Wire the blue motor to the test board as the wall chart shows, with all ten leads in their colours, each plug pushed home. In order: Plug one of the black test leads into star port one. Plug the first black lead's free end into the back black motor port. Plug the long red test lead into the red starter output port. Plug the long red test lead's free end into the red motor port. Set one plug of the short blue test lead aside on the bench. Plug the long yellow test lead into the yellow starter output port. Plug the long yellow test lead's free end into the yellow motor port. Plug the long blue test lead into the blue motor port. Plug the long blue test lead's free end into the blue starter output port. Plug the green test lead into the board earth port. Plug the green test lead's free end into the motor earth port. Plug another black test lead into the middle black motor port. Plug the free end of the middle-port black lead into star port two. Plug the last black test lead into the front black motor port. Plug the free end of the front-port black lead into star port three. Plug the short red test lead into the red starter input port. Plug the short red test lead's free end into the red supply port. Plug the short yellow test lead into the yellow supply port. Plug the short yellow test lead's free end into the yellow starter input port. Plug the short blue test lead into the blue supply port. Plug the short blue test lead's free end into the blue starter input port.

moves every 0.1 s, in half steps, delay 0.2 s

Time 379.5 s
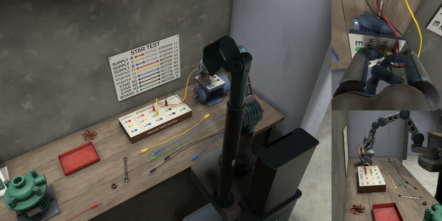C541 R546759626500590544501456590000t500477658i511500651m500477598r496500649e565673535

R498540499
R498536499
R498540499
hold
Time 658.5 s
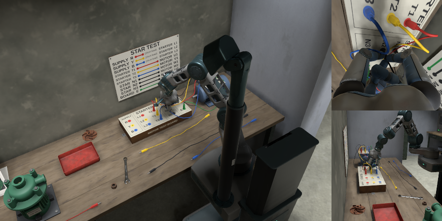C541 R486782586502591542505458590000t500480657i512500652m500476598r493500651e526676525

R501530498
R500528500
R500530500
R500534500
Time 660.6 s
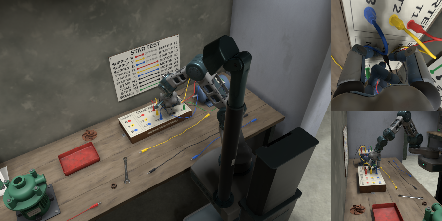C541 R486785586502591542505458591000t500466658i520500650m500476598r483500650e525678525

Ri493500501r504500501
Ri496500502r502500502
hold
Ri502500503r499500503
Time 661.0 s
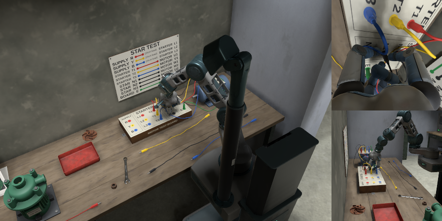C541 R486785586502591542505458591000t500466658i517500652m500476598r482500653e525678525

Ri503500503r498500503
R498498499500498500500i503500503
R500488497498492499500r499500501
R501478496497486495500
R501462496493478489500
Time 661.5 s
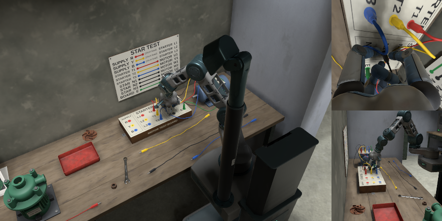C541 R486785586502591542503458591000t500465658i520500657m500476598r480500658e525678525

R498450493493470486500
R499438492493466486500
R501432490493466486500
R506432492493468486500
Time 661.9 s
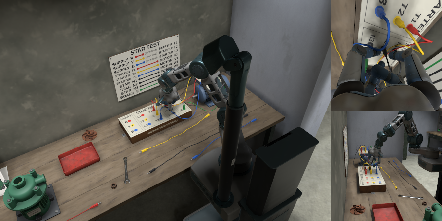C541 R486776585501592538483462591000t500465658i520500657m500476598r480500658e529674523

R515436492493468486500
R534448494492466488500
R554462498492466488500
R572478501492466488500
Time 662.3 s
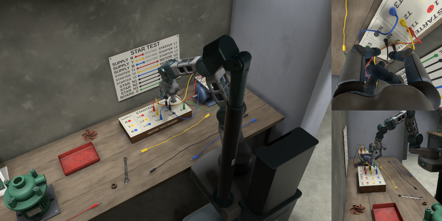C541 R488762582501594534458469585000t500465658i520500657m500476598r480500658e535669520

R582488498492466488500
R588492501492466488500
R590494502491466489500
R588494501492466491500
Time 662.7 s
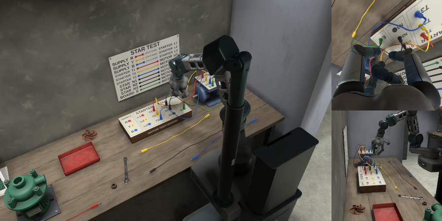C541 R504757582501596529435479573000t500465658i520500657m500476598r480500658e547666517

R588492501492466491500e563498487
R588492501492466491500
R590492502492464491500
R590492502492464494500
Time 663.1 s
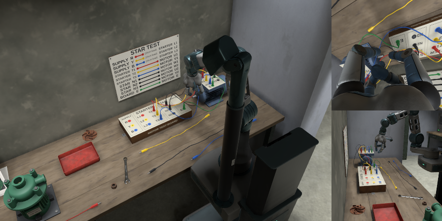C541 R523756582501597524417487555000t500465658i520500657m500476598r480500658e561664515

R588496501492464494500
R588502501492466494500
R585510501492466494500
R582520501492464494500
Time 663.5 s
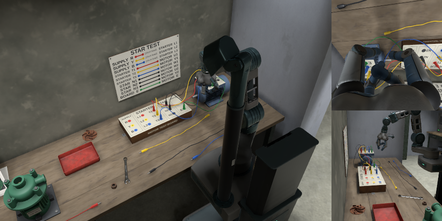C541 R542755582500598519405494531000t500465658i520500657m500476598r480500658e572663511

R582528501492464494500
R580534501492464494500
R580538501494464495500
R580538501494464495500
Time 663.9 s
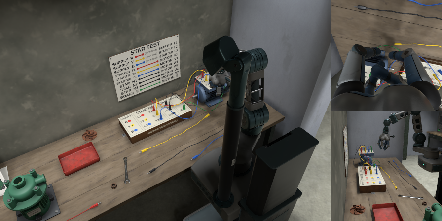C541 R560759582500599513400500505000t500465658i520500657m500476598r480500658e579664511

R581538500493464496500
R578540500493464496500
R575542500494466498500
R570548501494464498500
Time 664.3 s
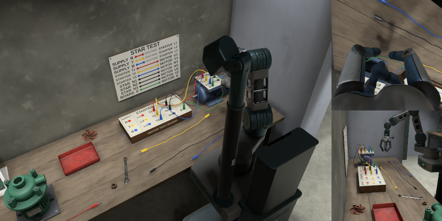C541 R577768582500600508402502478000t500465658i520500657m500476598r480500658e585666515

R562556500494464498500
R551566501494464498500
R541570501496466499500
R528558500496474499500
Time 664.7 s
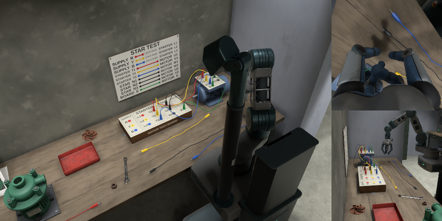C541 R591779582500600503412501453000t500465658i520500657m500476598r480500658e591670522

R518540500497482500500
R507518501
R503504500501498498500
hold
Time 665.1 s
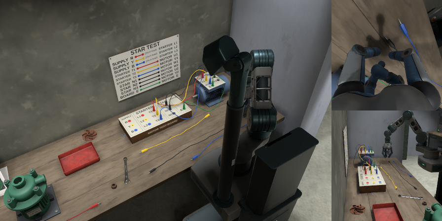C541 R597790582500600499422499438000t500465658i520500657m500476598r480500658e594675529

hold
hold
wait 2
R508514491503504497500
R517528480504508495500
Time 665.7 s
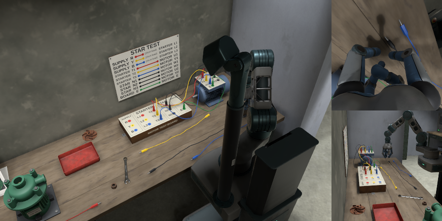C541 R597790582500600500422500438000t500465658i520500657m500476598r480500658e594675530

R522542474505510494500
R522548474506510492500
R514542483
R505530494
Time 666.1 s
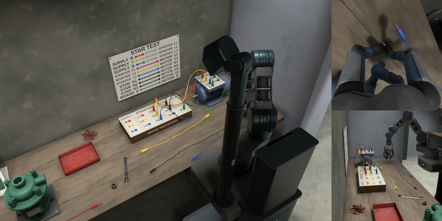C541 R600796579503600502419504442000t500465658i520500657m500476598r480500658e595676530

R500518500
R499514502
R500510500
R500510500e504510501
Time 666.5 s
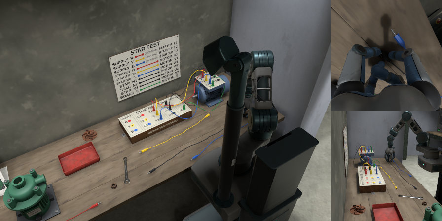C541 R602803577505600504418507444000t500465658i520500657m500476598r480500658e595679532

hold
Rt500498500
Rt500498501
Rt500497502
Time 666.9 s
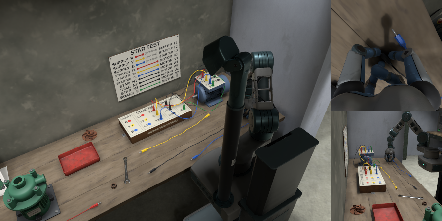C541 R602804577506600505418508444000t500466657i520500657m500476598r480500658e596680533

hold
Rt500497502
hold
hold
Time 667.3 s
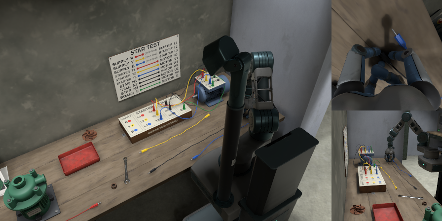C541 R602804577506600505418508444000t500464658i520500657m500476598r480500658e595680533

Ri498500500r502500500
Ri493500500r513500495
Ri493500500
Ri493500500
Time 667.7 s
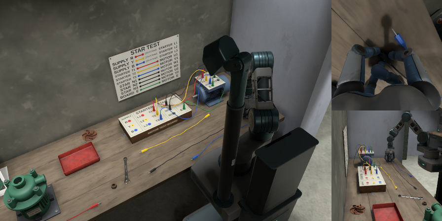C541 R602804577506600504418507444000t500463659i519500657m500476598r481500657e596680533

Ri493500499
R497506500500500500500i493500499r507500497
Ri493500498
R499508502i494500496
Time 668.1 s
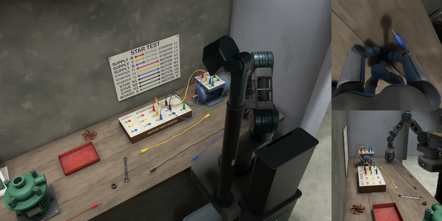C541 R602804577506600504418507444000t500463659i516500659m500476598r487500656e596680533

Rt500501499i496500496
Ri499500497
hold
hold
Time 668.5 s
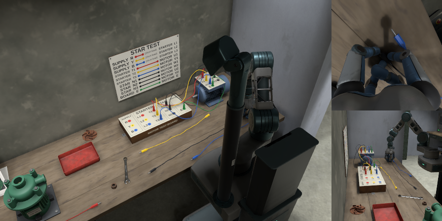C541 R602804577506600504418507444000t500463659i516500658m500476598r487500656e595680533

Rt500500501i498500501
Ri496500501r512500495
Rt500500502i493500500r514500493
Ri493500500r513500493
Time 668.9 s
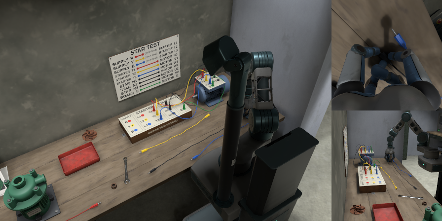C541 R602804577506600504418508444000t500463659i517500657m500476598r488500655e595680533

Ri492500498
Rt500501499i491500497
Rt500501497i490500495
Rt500500496i492500495
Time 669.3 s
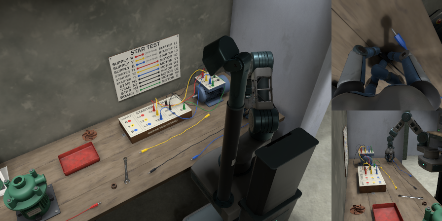C541 R602804577506600504418507444000t500463660i517500659m500476598r489500655e595680533

Rt500499500i499500498
Ri498500497
Ri496500497
Ri493500496
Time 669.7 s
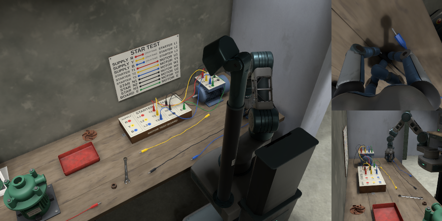C541 R602804577506600504418507444000t500463658i518500658m500476598r491500654e595680533

Rt500501500i490500496
Ri490500497
Ri491500499r512500494
Ri493500500r513500492
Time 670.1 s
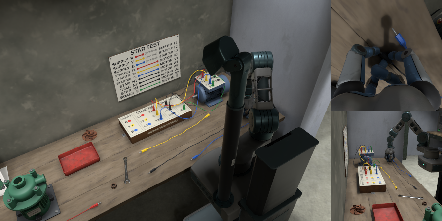C541 R601804577506600504418507444000t500463659i519500657m500476598r491500654e595680533

Ri492500499
Rt500501501i490500498r513500492
Ri489500496
Ri487500494
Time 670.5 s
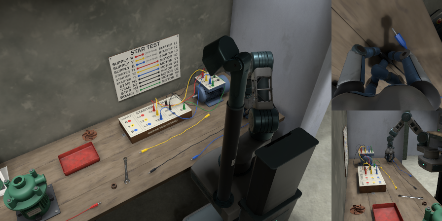C541 R601804577506600504418507444000t500463659i518500659m500476598r492500654e595680533

Rt500499499i489500494
hold
hold
Ri497500498
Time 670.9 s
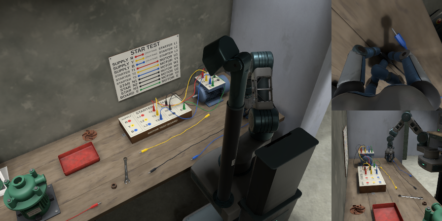C541 R602804577506600504418507444000t500463659i518500659m500476598r492500654e595680533

Ri496500497
Ri493500496
Ri490500495
Ri487500494
R501504496i487500495
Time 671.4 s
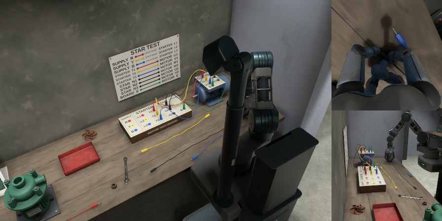C541 R601804577506600504418507444000t500463659i519500658m500476598r493500653e595680533

R500488497i488500496
R501472498
R499460502
R499460502i485500493
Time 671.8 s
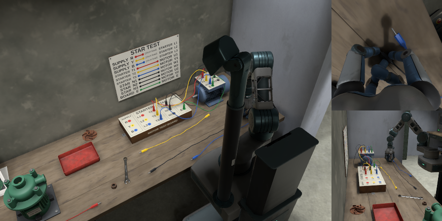C541 R601803577506600504418507444000t500463659i520500659m500476598r494500653e595679532

R499474502i484500492
hold
hold
hold
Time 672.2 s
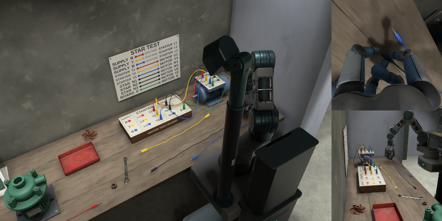C541 R601796577506600504418507444000t500463659i520500660m500476598r495500652e595676528

hold
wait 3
Rt500514501i492500497r514500490
Ri489500494
Rt500513501i486500493r514500490
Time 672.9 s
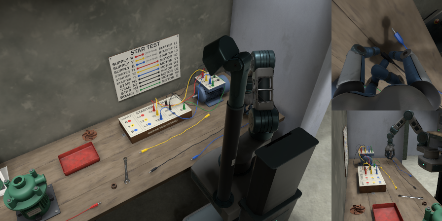C541 R601796577506600504418507444000t500463659i520500659m500476598r495500652e595676528

Rt500515499i483500493
Rt500517496i483500493
Rt500522491r508500494
Rt500520489i483500492r507500495
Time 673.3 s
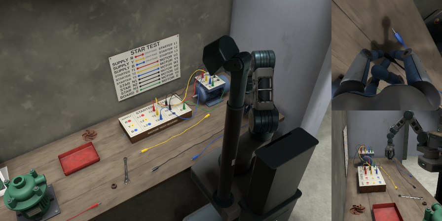C541 R601796577506600504418507444000t500480661i523500660m500476598r501500648e595676528

Rt500497499
hold
hold
hold
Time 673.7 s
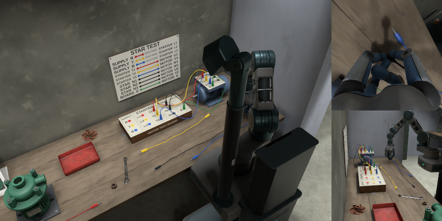C541 R601796577506600504418507444000t500486658i524500661m500476598r501500647e595676528

hold
hold
R500490500503508503500
R500478500505516504500
R502462501506526505500
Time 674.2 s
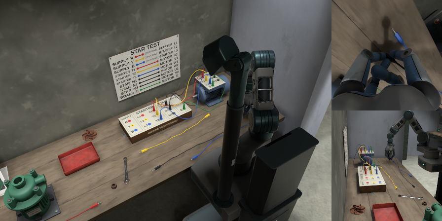C541 R601796577506600504418507444000t500484657i523500660m500476598r501500647e595676528

R502448507506532508500
R504438511508534509500
R506434515508536509500
R504434517507536511500
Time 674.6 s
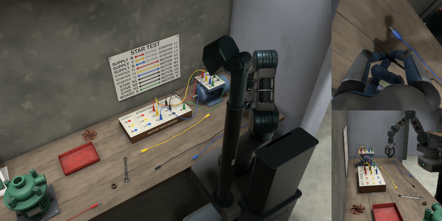C541 R601788578503600508409506459000t500484657i523500660m500476598r501500647e596672522

R502436520507534511500
R499438523507534511500
R494440529507534511500
R489444532505534512500
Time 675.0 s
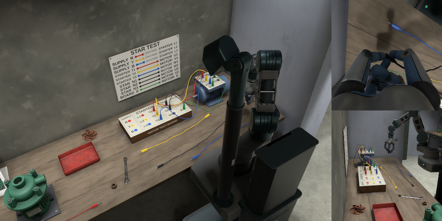C541 R602774582499599513401501485000t500484657i523500660m500476598r501500647e597667514

R485448534507534514500
R481452539506534515500
R475454542504534514500
R473456545504534514500
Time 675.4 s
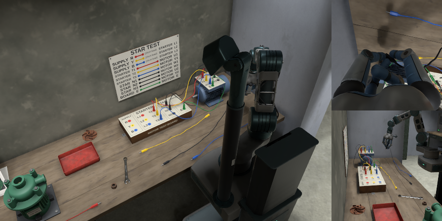C541 R600762588494598519401492510000t500484657i523500660m500476598r501500647e597666511

R470458545506534515500
R472458547504534517500
R470458548503534515500
R467460548503532515500
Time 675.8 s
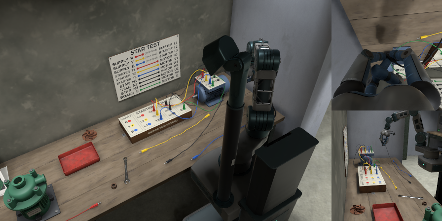C541 R594752598490596525408481535000t500484657i523500660m500476598r501500647e595666514

R469460547504532517500
R470462545503534518500
R468464544503534518500
R467470540502532517500
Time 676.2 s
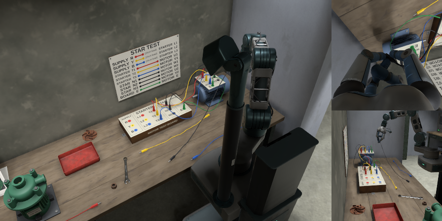C541 R588743608485594530422470555000t500484657i523500660m500476598r501500647e592667519

R466478534502532520500e496508517
R464490527502532520500e497506510
R465498520502532520500
R460512511502532520500
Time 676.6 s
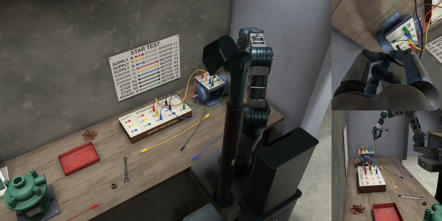C541 R580737617481592535443461572000t500484657i523500660m500476598r501500647e590668524

R458526504500532521500
R458538494499530520500
R456546487499530520500
R459548487500530521500
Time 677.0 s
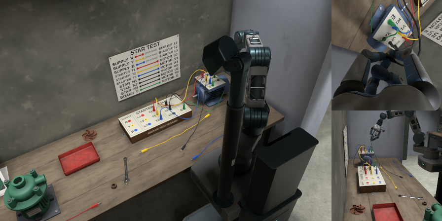C541 R572739620477589540468454583000t500484657i523500660m500476598r501500647e588668524

R468546489499530523500
R482542493498530522500
R493538496498528522500
R497528497499522517500
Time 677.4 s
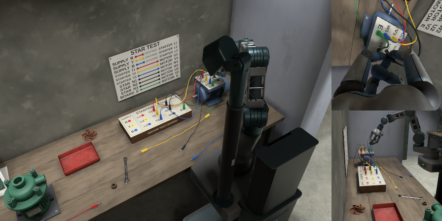C541 R563749618473585546495451587000t500484657i523500660m500476598r501500647e586667522

R501518498498514512500
R501508498499506507500
hold
R500500500500500500500
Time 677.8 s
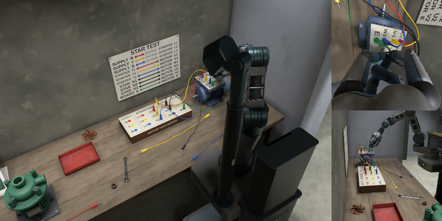C541 R562755617470582549515453587000t500484657i523500660m500476598r501500647e586668523

hold
hold
hold
hold
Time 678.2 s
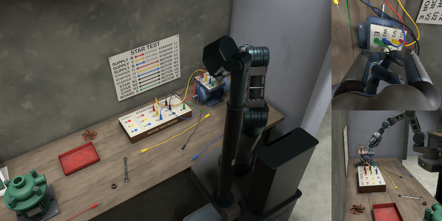C541 R562755617470582549516454587000t500484657i523500660m500476598r501500647e586668523

R502486501
R503470500500500503500
R504450501
R508440506500500503500
R516452524500500503500
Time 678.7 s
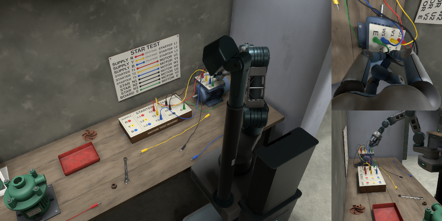C541 R563752617469582549517454587000t500484657i523500660m500476598r501500647e586667522

R525472539500500503500
R523506538
R516534524
R508550509
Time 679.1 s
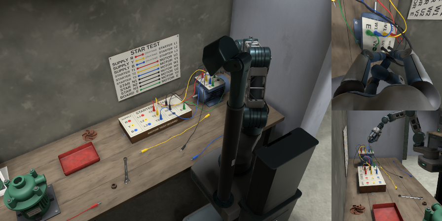C541 R566743622468581549518454587000t500484657i523500660m500476598r501500647e588668523

R503552500
R501542496
R501528496
R500514497
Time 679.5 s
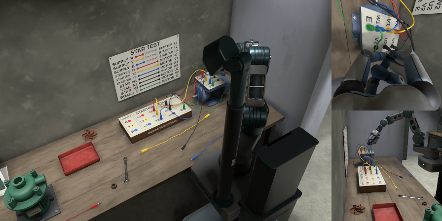C541 R568752625467581549518454587000t500484657i523500660m500476598r501500647e589670528

hold
hold
hold
hold
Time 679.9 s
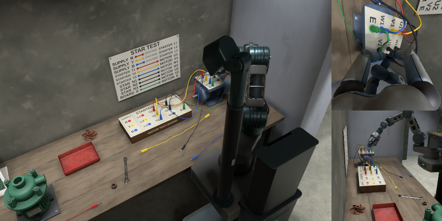C541 R568755624467581549518454587000t500484657i523500660m500476598r501500647e589671529

Rt500489498
Rt500483502
Rt500469507
Rt500469505
Rt500468502
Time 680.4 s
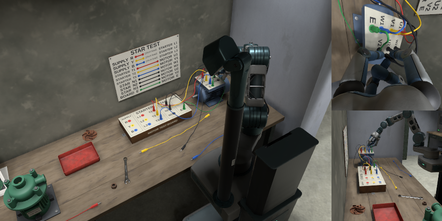C541 R568755624467581549518454587000t500474657i523500660m500476598r501500647e589671529

Rt500467498
Rt500470496
Rt500476495
Rt500482495
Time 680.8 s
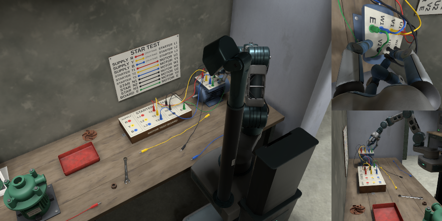C541 R568755624467581549518454587025t500432662i523500660m500476598r501500647e589671529

hold
hold
hold
hold
